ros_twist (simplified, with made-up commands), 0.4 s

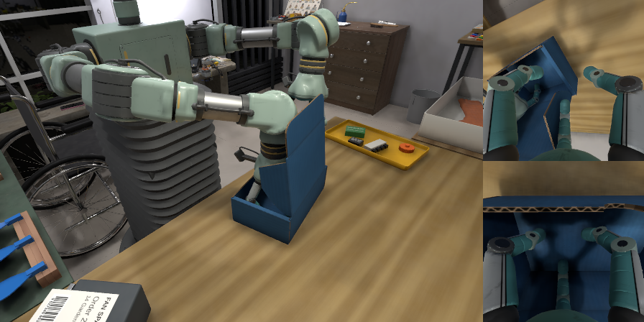R 584 -7 17, 1 0 -100, 29 96 0, 60, tips 0 -38 147, 33 18 146, -33 18 146. L 538 152 130, 6 -21 -98, -22 95 -21, 67, tips 0 41 147, 36 -20 147, -37 -18 147. Base. Camera 907 -396 485, -62 56 -56, 69 72 -5

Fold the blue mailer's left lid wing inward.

right_twist: {linear: {x: 0.000, y: 0.000, z: 0.000}, angular: {x: 0.00, y: 0.00, z: 0.00}}
right_gripper: {position: 0.061}
right_thumb: {thumb_x: 0.000, thumb_y: 0.000, thumb_z: 0.000}
right_index: {index_x: 0.000, index_y: 0.002, index_z: 0.001}
right_middle: {middle_x: 0.000, middle_y: 0.003, middle_z: 0.001}
left_twist: {linear: {x: 0.014, y: -0.041, z: -0.008}, angular: {x: 0.12, y: 0.01, z: 0.00}}
left_gripper: {position: 0.066}
left_thumb: {thumb_x: 0.000, thumb_y: 0.000, thumb_z: 0.000}
left_index: {index_x: 0.000, index_y: 0.000, index_z: 0.000}
left_middle: {middle_x: 0.005, middle_y: -0.006, middle_z: 0.000}
cmd_vel: {linear: {x: 0.000, y: 0.000}, angular: {z: 0.000}}
